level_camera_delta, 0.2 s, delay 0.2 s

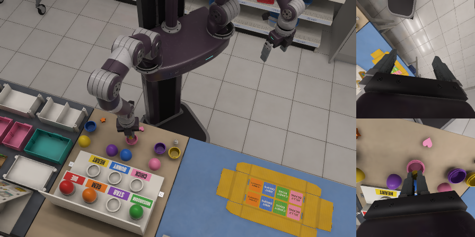R -182 1322 662, 0 100 1, 100 0 7, 12. L 419 981 872, 0 100 0, 85 0 52, 94. Base. Camera 1405, 3 87 49, 100 -3 0

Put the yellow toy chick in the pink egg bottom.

R501525501499500500495 L500500500500500500500 B500500500
